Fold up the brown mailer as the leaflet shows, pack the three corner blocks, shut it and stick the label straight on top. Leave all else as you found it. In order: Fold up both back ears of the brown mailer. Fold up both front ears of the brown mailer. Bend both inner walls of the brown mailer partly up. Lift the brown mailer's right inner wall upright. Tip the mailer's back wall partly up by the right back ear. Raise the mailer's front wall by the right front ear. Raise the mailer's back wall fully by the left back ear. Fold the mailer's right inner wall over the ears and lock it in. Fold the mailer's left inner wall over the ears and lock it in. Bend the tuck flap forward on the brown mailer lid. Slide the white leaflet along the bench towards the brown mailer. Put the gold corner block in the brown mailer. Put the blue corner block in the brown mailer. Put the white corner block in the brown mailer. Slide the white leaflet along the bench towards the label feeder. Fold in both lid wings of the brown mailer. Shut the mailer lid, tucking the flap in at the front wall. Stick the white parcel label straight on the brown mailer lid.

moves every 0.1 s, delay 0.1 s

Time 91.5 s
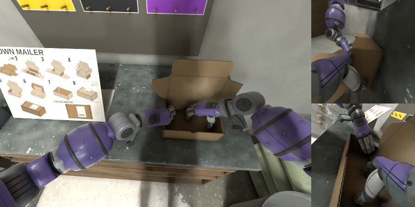C554 R548635327500600501412499548066t516506624i521587625m504587625r487590622e603582252 L511631335522566572403521510015t515468622i519439623m504436624r487433621e420591259 E498554

L500485501487503503500t500507502i501492502m500495501r500497500
L500469505483503504500t500506501i501493501m500495501r500496500
L502461503482502505500m500497500r500498500
L502458502482500504500t500506500i500494500m500495500r500495500
L502462501483497502500t500503500i500498500m500498500r500499500
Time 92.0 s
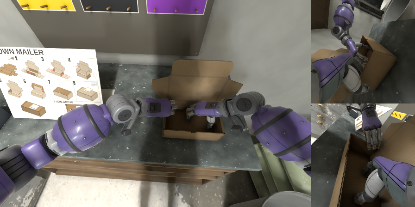C554 R548635327500600501412499548066t516506624i521587625m504587625r487590622e603582252 L511621334520581555402518509032t515476624i521430625m504429625r487428621e418584269 E498554

L503475499487491498500t500505500i500496500m500496500r500496500
L503486497491485495500t501503500
L502495495494482493500t501504500i500496500m500496500r500496500
L502496496495482492500
L503497496496482492500t500503500i500497500m500497500r500497500
